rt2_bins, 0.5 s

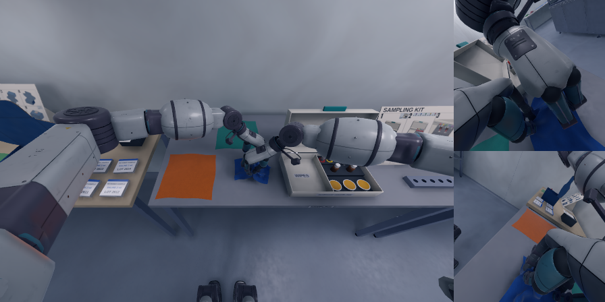R 517 -121 69, -1 1 -100, 3 100 1, 0, tips 22 51 151, 31 69 154, 6 68 153. L 607 -125 68, 0 0 -100, 3 100 0, 0, tips 22 -48 153, 32 -65 155, 6 -60 153. Base. Head 0 50. Camera 135 0 671, 64 0 -77, 0 -100 0

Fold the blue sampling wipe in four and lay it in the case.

0 127 128 177 127 127 131 255 128 128 128 128 128 128 128 128 128 127 128 177 126 129 131 255 128 128 128 128 128 128 128 128 128 128 128 128 128 128
